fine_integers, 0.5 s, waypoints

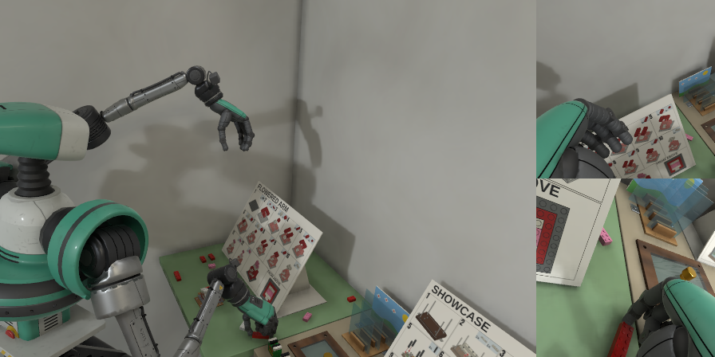R 385 -374 14, 2 0 -100, 47 -88 0, 26, tips 15 18 124, 15 76 125, 7 43 70, -9 40 62, -21 40 56. L 509 -197 500, -27 -22 -94, -82 57 10, 45, tips 15 -17 124, 21 -77 125, 4 -77 125, -13 -77 122, -28 -80 109. Base. Camera -427 -862 878, 79 47 -38, 52 -85 3
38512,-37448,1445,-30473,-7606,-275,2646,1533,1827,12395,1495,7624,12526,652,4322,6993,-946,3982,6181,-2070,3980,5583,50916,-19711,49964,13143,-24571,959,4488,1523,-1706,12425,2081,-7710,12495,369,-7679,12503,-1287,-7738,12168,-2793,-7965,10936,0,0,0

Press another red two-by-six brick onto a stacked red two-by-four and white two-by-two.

39382,-33642,5004,-29978,-9260,-235,1188,1598,2900,12222,1596,6327,12329,653,4325,6490,-941,3988,5730,-2070,4028,5261,50946,-19716,49950,13142,-24568,956,4508,1508,-1717,12425,2079,-7759,12482,370,-7666,12492,-1291,-7742,12164,-2804,-7927,10933,-7,3,0
